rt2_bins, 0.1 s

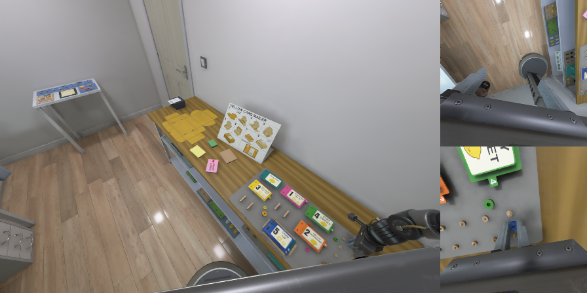R 201 -631 21, 0 0 -100, 55 -84 0, 15. L 349 468 570, 0 0 -100, 0 -100 0, 110. Base. Head -7 46. Camera 130 -10 819, 69 -9 -72, -12 -99 0

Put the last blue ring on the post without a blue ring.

0 129 132 136 128 128 128 228 128 128 128 128 128 128 0 128 128 128 128 128
